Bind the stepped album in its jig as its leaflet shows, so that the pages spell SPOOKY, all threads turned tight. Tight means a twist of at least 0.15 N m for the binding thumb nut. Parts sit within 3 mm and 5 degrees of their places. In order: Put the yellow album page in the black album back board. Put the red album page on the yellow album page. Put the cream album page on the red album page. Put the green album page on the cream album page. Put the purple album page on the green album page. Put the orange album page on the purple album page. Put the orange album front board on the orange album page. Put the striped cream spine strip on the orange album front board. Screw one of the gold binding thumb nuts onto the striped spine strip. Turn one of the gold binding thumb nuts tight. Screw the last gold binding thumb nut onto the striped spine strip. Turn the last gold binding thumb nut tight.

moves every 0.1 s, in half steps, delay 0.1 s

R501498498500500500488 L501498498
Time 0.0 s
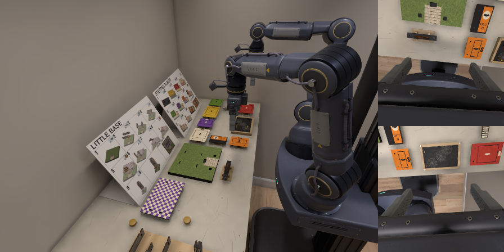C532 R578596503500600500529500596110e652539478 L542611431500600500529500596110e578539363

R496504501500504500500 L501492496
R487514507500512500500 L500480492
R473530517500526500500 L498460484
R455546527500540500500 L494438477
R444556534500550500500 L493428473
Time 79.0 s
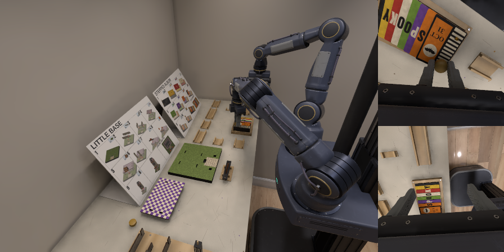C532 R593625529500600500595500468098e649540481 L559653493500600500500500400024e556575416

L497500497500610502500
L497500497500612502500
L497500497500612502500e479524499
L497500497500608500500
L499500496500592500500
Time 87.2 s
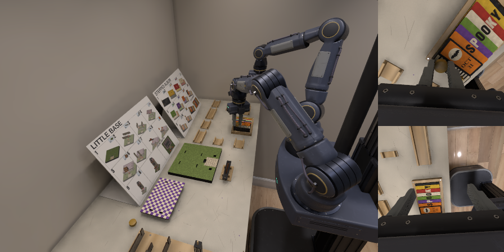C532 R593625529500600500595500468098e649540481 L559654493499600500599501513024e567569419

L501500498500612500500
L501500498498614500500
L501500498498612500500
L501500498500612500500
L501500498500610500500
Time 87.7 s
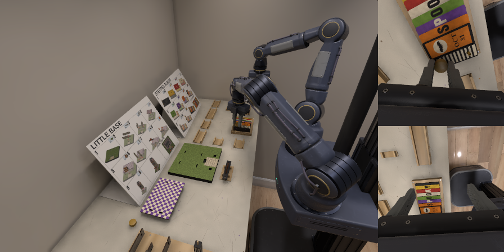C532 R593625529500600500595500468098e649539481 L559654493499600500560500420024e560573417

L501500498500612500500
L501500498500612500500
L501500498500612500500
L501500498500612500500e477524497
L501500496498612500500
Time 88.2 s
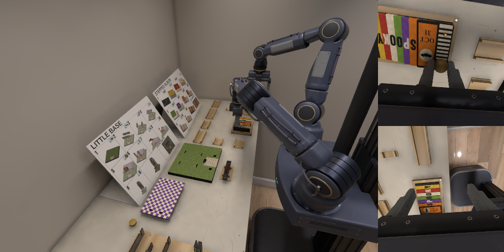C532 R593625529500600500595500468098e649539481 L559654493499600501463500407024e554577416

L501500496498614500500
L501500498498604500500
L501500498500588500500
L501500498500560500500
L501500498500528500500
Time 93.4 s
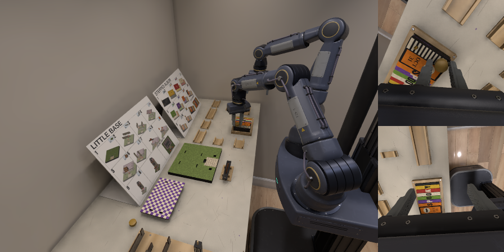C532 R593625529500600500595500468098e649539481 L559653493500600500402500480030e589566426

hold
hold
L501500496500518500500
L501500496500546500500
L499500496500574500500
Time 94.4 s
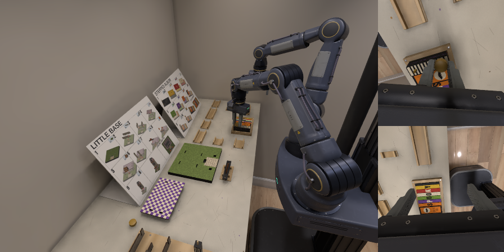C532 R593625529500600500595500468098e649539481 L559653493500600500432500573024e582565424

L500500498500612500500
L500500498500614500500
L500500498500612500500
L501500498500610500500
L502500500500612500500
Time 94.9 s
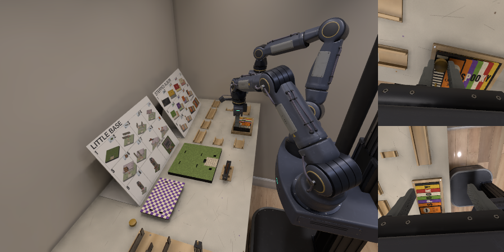C532 R593625529500600500595500468098e649539481 L559653493500600500529500596024e575566421

L502500500500612500500
L502500500500610500500
L502500500500610500500
L502500500500612500500
L502500500500612500500
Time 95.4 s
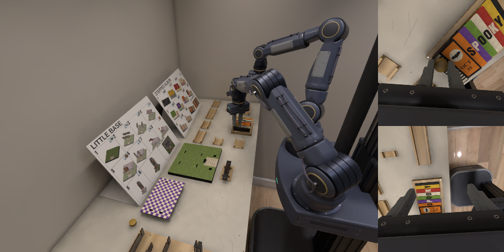C532 R593625529500600500595500468098e649539481 L559654493500600500597500524024e567568419

L502500500500612500500
L501500498500612500500
L503500497500614500500
L503500497500610500500
L503500497500610500500e474520496
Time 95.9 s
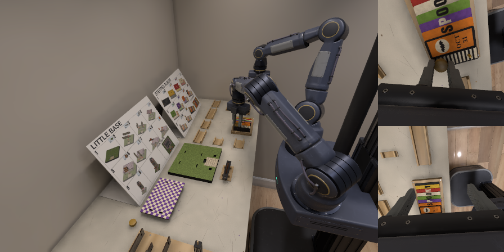C532 R593625529500600500595500468098e649539481 L559654493500600500569500428024e561572418

L501500496500612500500
L501500496500610500500
L501500496500612500500
L501500496500612500500
L501500498500612500500
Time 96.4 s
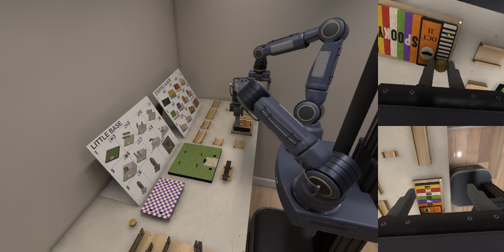C532 R593625529500600500595500468098e649539481 L559654493500600500473500404024e555576416

L501500498500614500500
L501500498500610500500
L500500498498602500500e484524500
L500500498498588500500
L500500498500562500500
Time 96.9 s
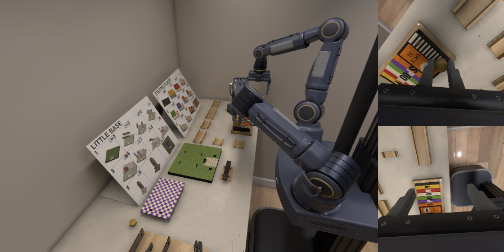C532 R593625529500600500595500468098e649539481 L559654493500600500404500471024e550581416

L501500498500526500500
hold
hold
L501500498500500500510
L501500498500500500507
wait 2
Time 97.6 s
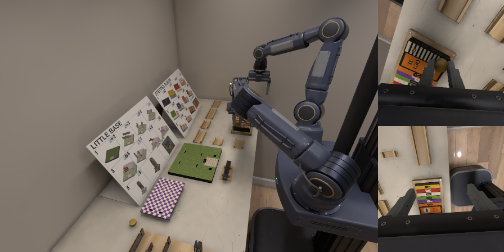C532 R593625529500600500595500468098e649539481 L559654493500600500401500490026e549583416

L501498498502496500500
L501498498502472500500
L500498498500442500500
L501498498500414500500
L501498498500398502500
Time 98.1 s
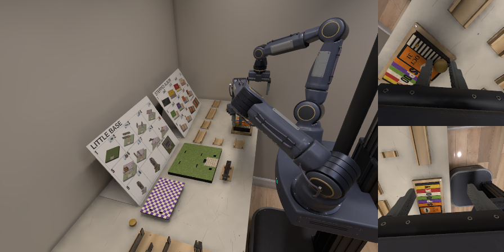C532 R593625529500600500595500468098e649539481 L559654493500600500408500462031e550582416

L501498498500388500500
L501498498500386500500e515486503
L500496498500388500500
L501498498500390500500
L501498498500388502500
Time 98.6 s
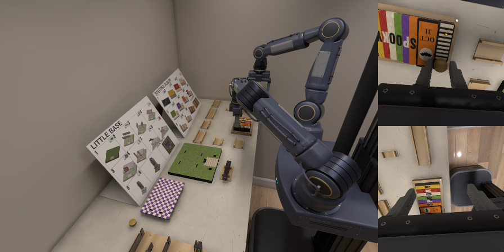C532 R593625529500600500595500468098e649539481 L559654492500600500486500401031e554577416

L501498498500390502500
L501498498500390500500
L501500498502388500500
L501498498500388500500e517490504
L501496498500390500500
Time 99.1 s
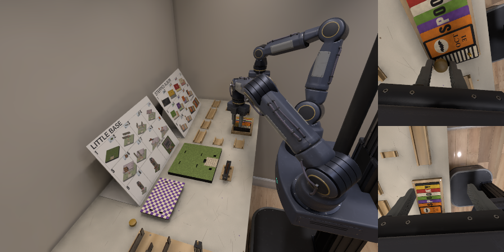C532 R593625529500600500595500468098e649539481 L559654492500600500579500439031e560572417

L500498498500392500500
L501498498500390500500
L501500498500388500500
L501500498500388502500
L501498498500388502500
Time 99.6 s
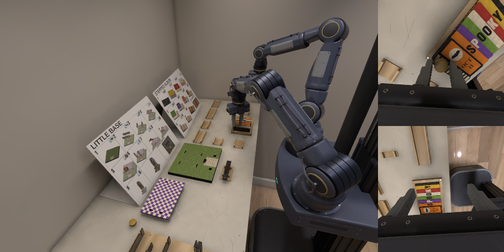C532 R593625529500600500595500468098e649539481 L559654492500600499594500535031e566569419

L501498498500386500500
L501498498502390500500
L501498498502390500500
L501498498500388500500
L501498498500390500500
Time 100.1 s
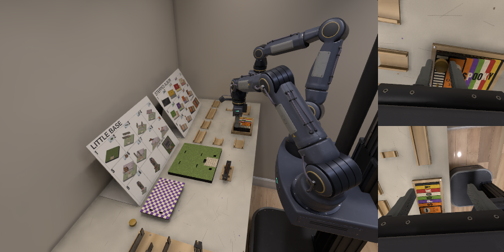C532 R593625529500600500595500468098e649539481 L559654492500600500516500599031e574566421

L501498498500388500500
L501498498500390500500
L501500498500388502500
L501498498500390502500
L501498498500388500500e523502509
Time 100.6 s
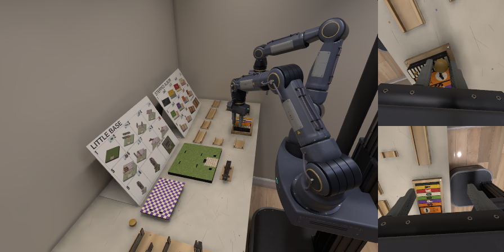C532 R593625529500600500595500468098e649539481 L559654492500600500423500564031e583565424

L500498498500390500500
L500500498500406500500
L501500498500426502500
L501498498500458502500
hold
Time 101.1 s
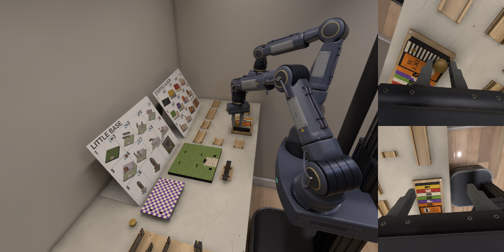C532 R593625529500600500595500468098e649539481 L559654492500600500401500484031e589566426

hold
hold
L501498498500500500483
hold
hold
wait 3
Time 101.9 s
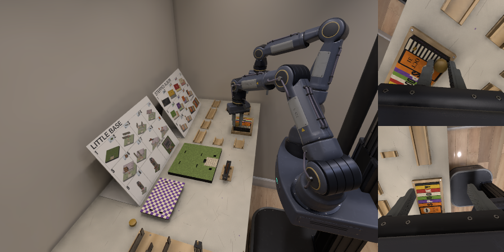C532 R593625529500600500595500468098e649539481 L559654492500600500402500482025e590566426

L501498498502516500500
L501498498502544500500
L501498498500574500500
L501500498500596500500
L501500498500606500500
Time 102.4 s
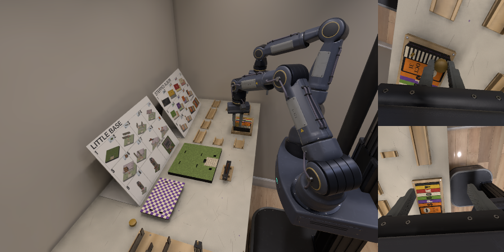C532 R593625529500600500595500468098e649539481 L559654492500600500401500513024e587565425

L501500498500612500500
L501500498500610500500
L501500498500612500500
L501500498500612500500
L501500498502610500500
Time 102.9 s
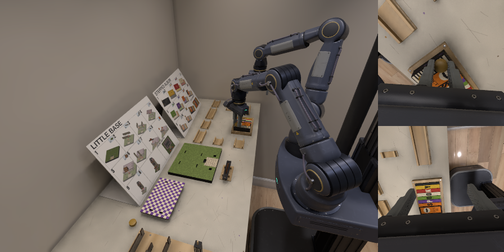C532 R593625529500600500595500468098e649539481 L559654493500600500460500592024e579565422

L501500498502612500500
L501500498500612500500
L501500498500612500500
L501500498500612500500
L501500498500610500500
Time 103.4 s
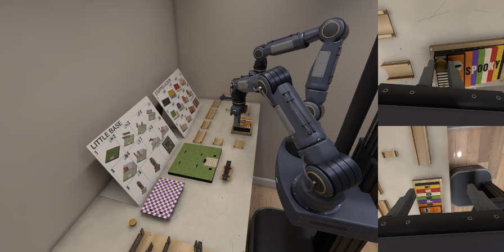C532 R593625529500600500595500468098e649539481 L559654493500600501558500581024e571567420

L501500498502610500500
L501500498502614500500
L501500498500612500500
L501500498500610500500e468520495
L501500498500612500500
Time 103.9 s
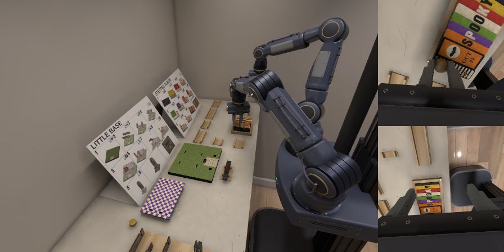C532 R593625529500600500595500468098e649539481 L559654493500600501600500491024e564570418

L501500498500612500500
L501500498500610500500
L501500498500612500500
L501500498500612500500
L500500498500610500500
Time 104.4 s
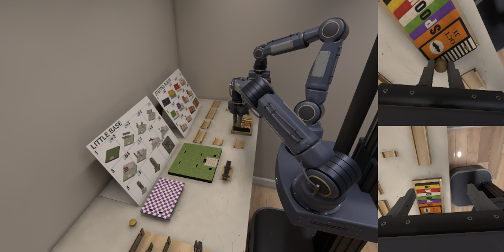C532 R593625529500600500595500468098e649539481 L559654493500600500542500409024e557574417

L500500498500612500500
L501500498500612500500
L501500498500612500500
L501500498502612500500e479522497
L501500498502612500500
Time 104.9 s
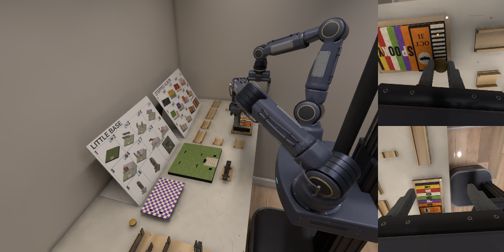C532 R593625529500600500595500468098e649539481 L559654493500600500443500418024e553579416

L501500498500604500500
L501500498500588500500
L501500498500560500500
L501500496500528500500
hold
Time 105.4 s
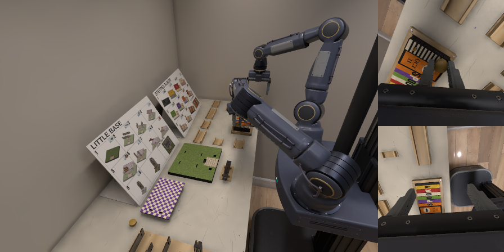C532 R593625529500600500595500468098e649539481 L559654493500600500401500487024e549583416

hold
L501500498500500500510
L501500498500500500507
hold
hold
L501498498500496500500
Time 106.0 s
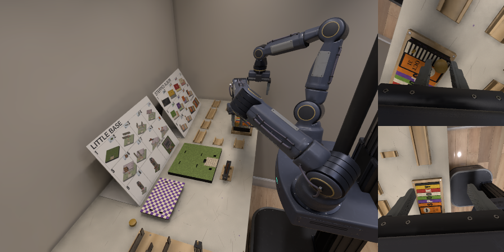C532 R593625529500600500595500468098e649539481 L559654492500600500400500490034e549583416

L501498498500476500500
L501498498500450500500
L501496498500422500500
L502496500502402500500e508490500
L500498500502392500500
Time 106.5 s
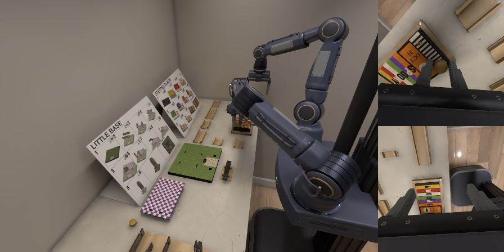C532 R593625529500600500595500468098e649539481 L559654492500600500415500448031e551581416

L500498498500390500500
L501496498500386500500
L501498498500390500500
L501498498500388500500
L502498500500392500500
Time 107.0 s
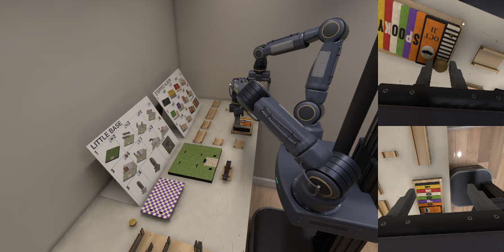C532 R593625529500600500595500468098e649539481 L559654493500600500501500400031e555577416

L501498498500412500500
L500498498500436500500
L501498498500466500500
L501498498
hold
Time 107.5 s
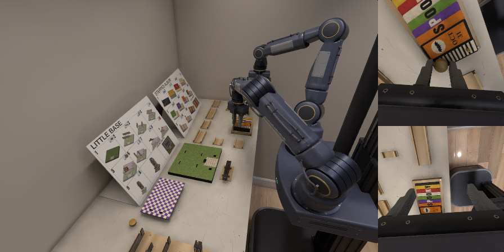C532 R593625529500600500595500468098e649539481 L559654493500600500559500419031e559573417

L501498498500500500500
L501498498
L501498498500500500484
hold
hold
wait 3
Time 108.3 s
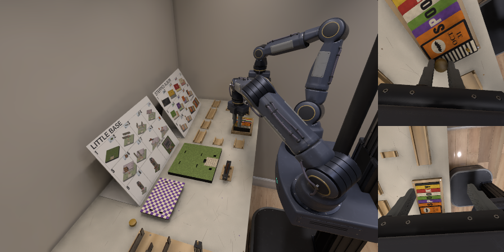C532 R593625529500600500595500468098e649539481 L559654493500600500559500419024e559573417

L501500498500504500500
L501500498500526500500
L501500498500552500500e483514498
L501500498500578500500
L501500498500594500500
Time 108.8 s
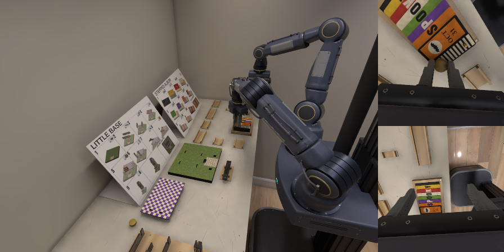C532 R593625529500600500595500468098e649539481 L559654493500600500535500406024e557575417

L501500498500600500500
L501500498500604500500
L501500498502606500500
L501498498502602500500
L501498498500588500500
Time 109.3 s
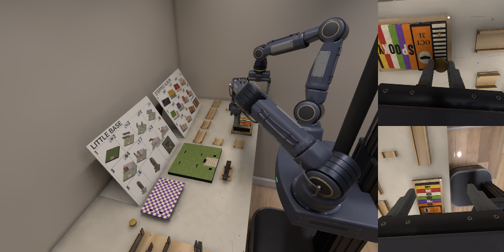C532 R593625529500600500595500468098e649539481 L559654493501600500446500416024e553579416

L500498498500570500500
L501498498500540500500
hold
hold
L501498498500522500500
